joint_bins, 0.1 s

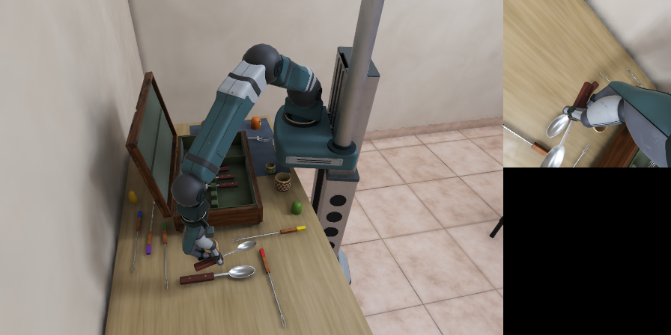R joints -62 51 76 57 46, 297 515 113, -60 -21 -77, 75 19 -63, 0, tips 51 39 120, 21 50 121, 5 40 64. Torso joints 699. Base. Camera 163 1047 842, 6 -78 -63, -100 -7 0

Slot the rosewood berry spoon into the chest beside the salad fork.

131 119 140 124 90 0 128 128 128 128 128 128 128 128 128 128 128 128 128
